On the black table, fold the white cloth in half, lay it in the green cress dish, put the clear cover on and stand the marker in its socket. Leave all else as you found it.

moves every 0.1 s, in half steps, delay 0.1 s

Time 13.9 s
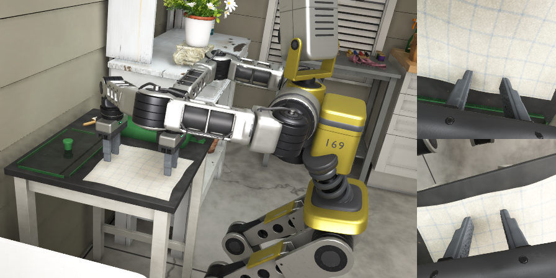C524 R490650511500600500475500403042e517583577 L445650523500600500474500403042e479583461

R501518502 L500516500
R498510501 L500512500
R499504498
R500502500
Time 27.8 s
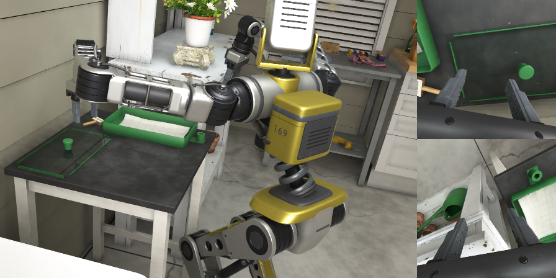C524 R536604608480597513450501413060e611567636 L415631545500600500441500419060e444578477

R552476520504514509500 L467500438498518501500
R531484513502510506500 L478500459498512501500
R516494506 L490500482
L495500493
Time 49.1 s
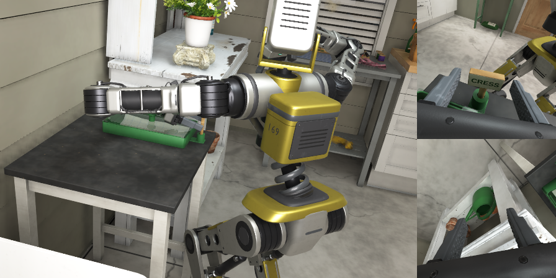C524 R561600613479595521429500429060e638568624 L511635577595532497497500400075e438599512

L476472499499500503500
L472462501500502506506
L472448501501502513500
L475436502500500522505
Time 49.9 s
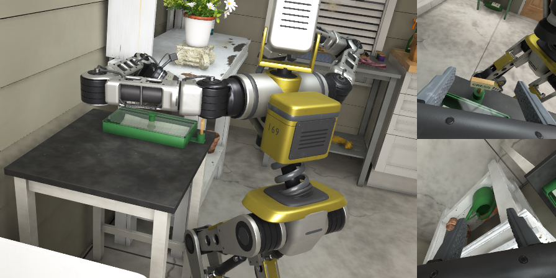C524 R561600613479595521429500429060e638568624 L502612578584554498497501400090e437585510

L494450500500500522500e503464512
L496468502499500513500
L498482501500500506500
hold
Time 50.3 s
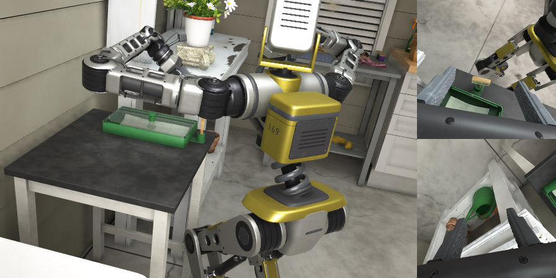C524 R561600613479595521429500429060e638567624 L501602578575566498497500400090e438580512

L500500500500500500500
hold
L500500500
hold
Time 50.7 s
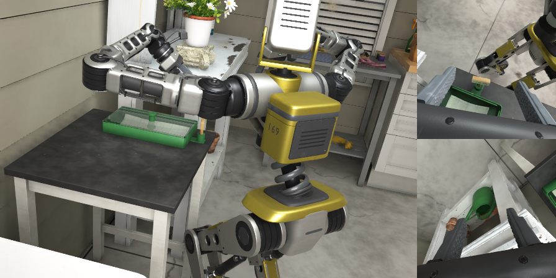C524 R561600613479595521429500429060e638567624 L501602578575566498497500400090e438580512

hold
hold
hold
hold
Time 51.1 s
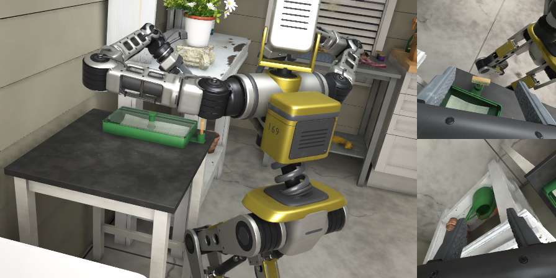C524 R561600613479595521429500429060e638567624 L501602578575566498497500400090e438580512

hold
hold
hold
hold
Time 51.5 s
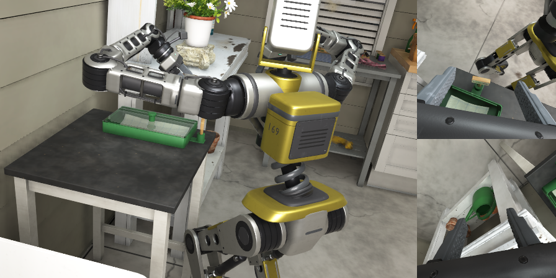C524 R561600613479595521429500429060e638567624 L501602578575566498497500400090e438580512

done
